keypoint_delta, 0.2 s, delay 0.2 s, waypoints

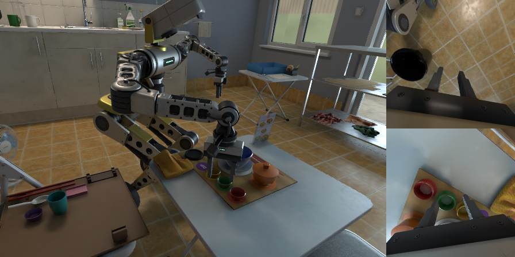R 105 434 605, 0 100 1, -96 0 27, 58. L 180 414 1438, 0 100 0, 36 0 93, 36. Base. Camera 1012, 2 41 91, 100 -4 0

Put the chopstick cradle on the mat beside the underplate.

R398500475496500500512500520 L500499500500500500500500500 B500500500
